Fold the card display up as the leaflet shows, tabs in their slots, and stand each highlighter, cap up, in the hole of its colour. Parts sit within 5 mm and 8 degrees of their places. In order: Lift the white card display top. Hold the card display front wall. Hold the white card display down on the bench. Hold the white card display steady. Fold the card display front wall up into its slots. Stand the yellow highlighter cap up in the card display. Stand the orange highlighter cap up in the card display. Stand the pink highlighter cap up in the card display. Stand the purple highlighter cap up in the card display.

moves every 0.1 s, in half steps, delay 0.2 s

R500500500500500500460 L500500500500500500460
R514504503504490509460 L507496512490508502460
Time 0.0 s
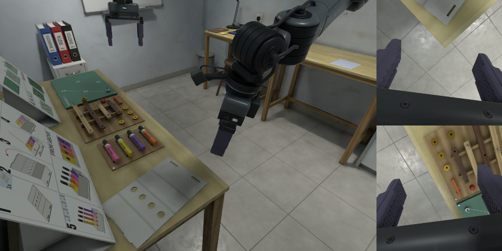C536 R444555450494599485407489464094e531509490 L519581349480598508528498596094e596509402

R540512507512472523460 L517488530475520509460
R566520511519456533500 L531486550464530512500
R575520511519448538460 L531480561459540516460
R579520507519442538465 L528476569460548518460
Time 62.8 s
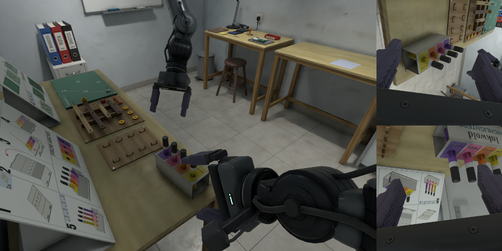C536 R482595398481574435596500471094e473478473 L502583316443559557474421556094e573503218

hold
hold
hold
hold
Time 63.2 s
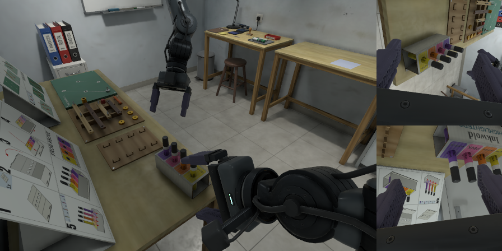C536 R482595398481573435596500471094e474478473 L502583316443559557474421556094e573503218

hold
hold
hold
hold
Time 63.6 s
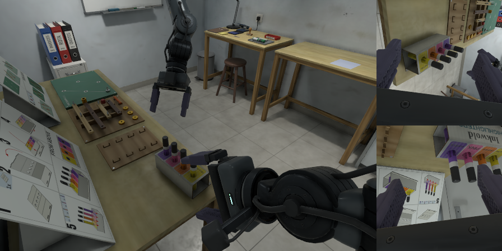C536 R482595398481573435596500471094e474478473 L502583316443559557474421556094e573503218

done
